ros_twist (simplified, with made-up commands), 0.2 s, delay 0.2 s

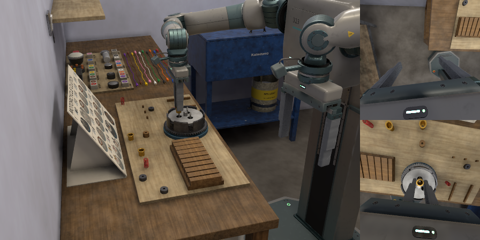R 491 -240 920, 0 0 -100, -18 -98 0, 26. L 455 391 1080, 0 0 -100, 0 -100 0, 128. Base. Camera 1021 976 1552, -36 -81 -46, -91 41 -2

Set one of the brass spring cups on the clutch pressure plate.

right_twist: {linear: {x: -0.001, y: 0.002, z: -0.019}, angular: {x: 0.00, y: 0.00, z: 0.00}}
right_gripper: {position: 0.000}
left_twist: {linear: {x: 0.000, y: 0.000, z: 0.000}, angular: {x: 0.00, y: 0.00, z: 0.00}}
left_gripper: {position: 0.128}
cmd_vel: {linear: {x: 0.000, y: 0.000}, angular: {z: 0.00}}
